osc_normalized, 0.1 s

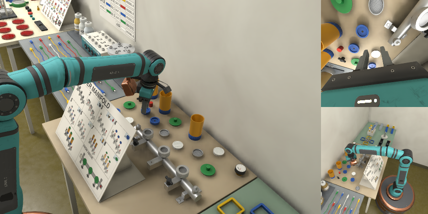R 570 -399 108, -1 10 -100, -100 2 1, 34. Base. Camera -437 -615 901, 79 12 -61, 19 -98 5

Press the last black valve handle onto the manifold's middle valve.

[0.166, 0.064, -0.030, -0.029, 0.002, 0.113, 0.38, 0.000, 0.000, 0.000]
